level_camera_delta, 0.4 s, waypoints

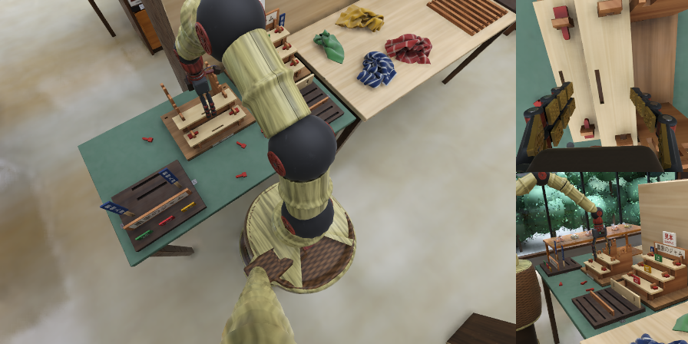R -224 777 612, -1 100 1, -48 -1 87, 86. Base. Camera 911, 0 93 36, 100 0 0

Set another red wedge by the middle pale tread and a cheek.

R595505429499568500454 B500500500
